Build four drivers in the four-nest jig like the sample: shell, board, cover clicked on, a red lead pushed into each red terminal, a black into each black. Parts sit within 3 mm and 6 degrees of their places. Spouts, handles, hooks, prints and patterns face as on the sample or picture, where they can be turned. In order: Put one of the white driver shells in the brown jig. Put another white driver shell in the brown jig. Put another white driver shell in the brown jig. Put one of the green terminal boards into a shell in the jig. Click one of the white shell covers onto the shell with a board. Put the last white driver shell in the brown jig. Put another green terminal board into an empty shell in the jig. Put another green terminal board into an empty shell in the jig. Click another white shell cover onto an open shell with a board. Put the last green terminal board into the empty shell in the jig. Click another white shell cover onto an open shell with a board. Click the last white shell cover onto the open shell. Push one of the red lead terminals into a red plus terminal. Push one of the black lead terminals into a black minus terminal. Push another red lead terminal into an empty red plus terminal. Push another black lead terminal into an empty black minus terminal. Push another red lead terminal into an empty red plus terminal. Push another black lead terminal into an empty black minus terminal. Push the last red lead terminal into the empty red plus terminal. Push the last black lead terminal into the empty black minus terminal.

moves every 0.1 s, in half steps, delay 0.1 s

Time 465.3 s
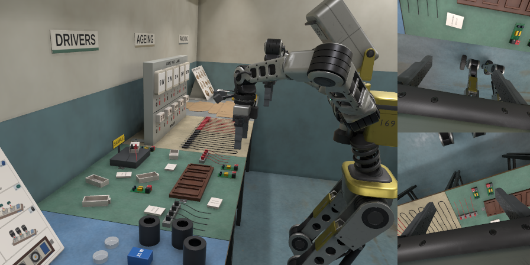C517 R572562565500600500470500405110e598525630 L537582496500600500530500595110e575512436

hold
B501500504
B503500513
B506500525
R499500498 B509500538
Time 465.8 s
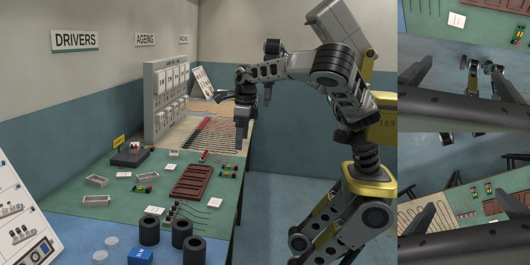C517 R569562562500600500474500404110e593525628 L537581492500600500526500596110e578512434

L499500498 B512501550
R499500498 L501500497 B514501560
B515501567
B516501573
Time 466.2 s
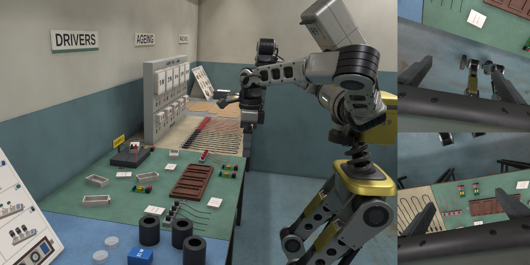C517 R559562549500600500491500400110e572525618 L540582474500600500509500600110e590512424

B518501576
R499500498 B518501577
B518501576
L502500499 B517501572
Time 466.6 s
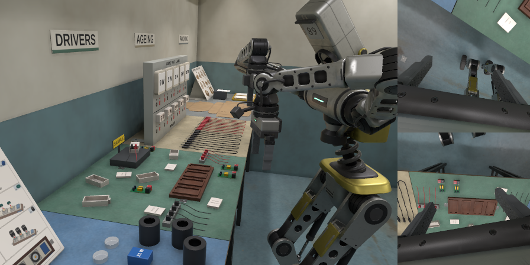C517 R550562529500600500513500401110e547525599 L548582453500600500487500599110e608512415

B515501566
B513501559
B511501549
R501500502 L498500501 B509501538
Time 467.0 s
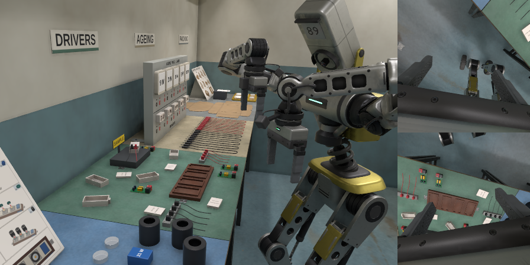C517 R546562513500600500531500405110e530525581 L558582437500600500469500595110e624513410

B506500525
B503500512
R499500503 L499498503 B506500503
B517500500
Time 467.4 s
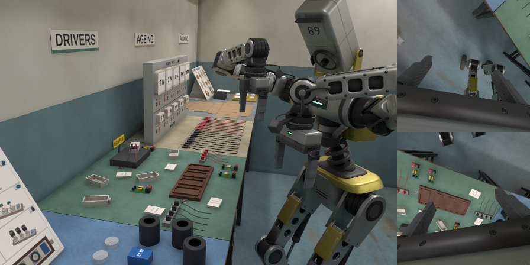C517 R545561508500600500536500407110e526525575 L561581433500600500465500593110e627512410

B533500500
B547500500
B555500500
B557500501
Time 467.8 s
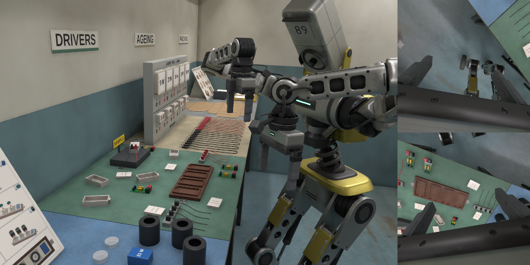C517 R528562502500600500535500406110e509525569 L544581426500600500465500593110e611512403

B554500501
B546500501
B533500500
B517500500
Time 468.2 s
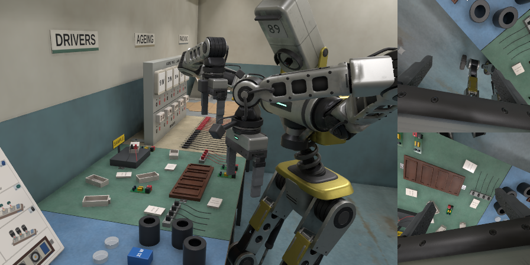C517 R509562494501600500536500407110e490525562 L525582419500600500464500593110e592512396

B505500496
R505498502 B501500486
B504500472
L496502502 B509499459
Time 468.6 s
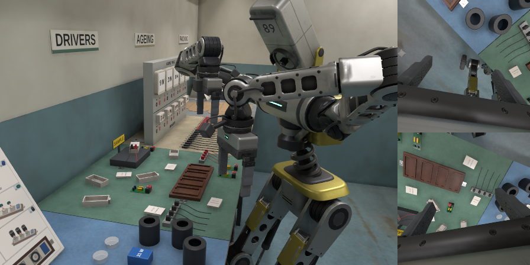C517 R507562497500600500532500405110e490525565 L520581421500600500468500595110e585512395

R496500502 B513499447
L496500502 B516499438
B517500431
B518499426
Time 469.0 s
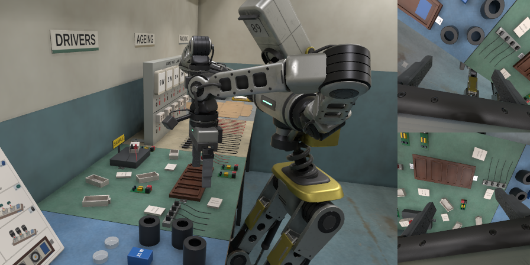C517 R499562511500600500514500401110e495525581 L497581434500600500485500599110e557512397

B518499424
B517499426
B516499431
B514499438
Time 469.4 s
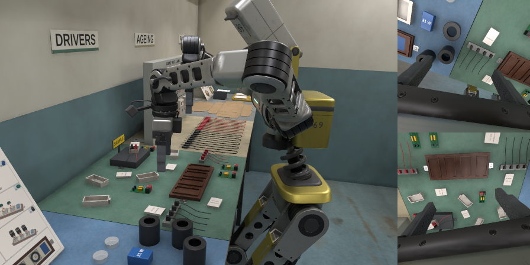C517 R493562530500600500492500400110e504525599 L474582455500600500508500600110e525512406

B512499447
B510499458
L502500499 B507500471
L501500497 B503500485
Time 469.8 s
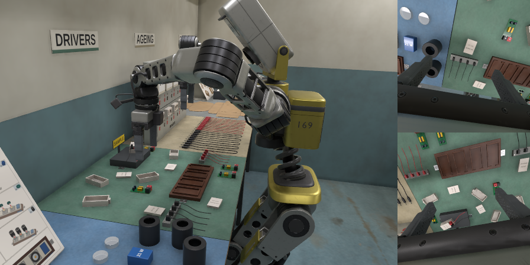C517 R491562541500600500479500402110e511525608 L463582470500600500521500598110e507512414

R501500497 L503500496
hold
hold
hold
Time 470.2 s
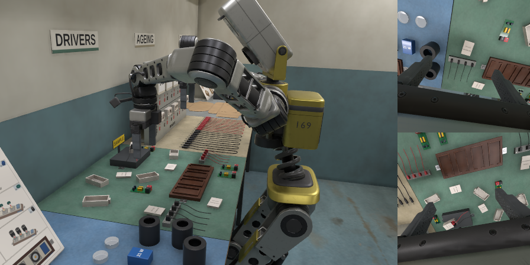C517 R491562542500600500479500402110e512525609 L463582470500600500521500598110e506512414

hold
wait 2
L500500496500498500500
L500498491500496500500
L499496485500494500500
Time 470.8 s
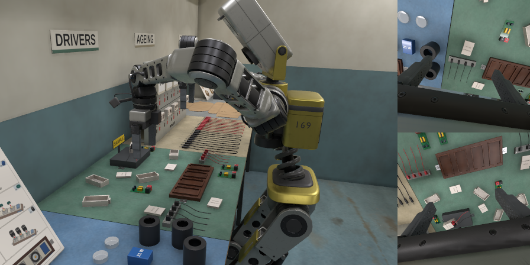C517 R491562542500600500479500402110e512525609 L463581469500600500520500598110e507513413

L497494479499494503500e516494491
L499494473499492503500e522490490
L501494468501488502500e525494487
L501494463500486500500e524500482
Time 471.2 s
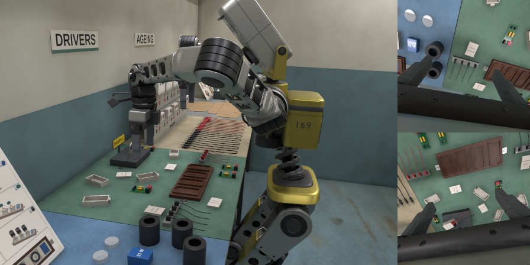C517 R491562542500600500479500402110e512525609 L463580464499600500513500599110e511512411

L500492459500484500500e528502480
L503494455501482502500e533502477
L506494453503482501500e537504475
L509496454503482501500e537506475
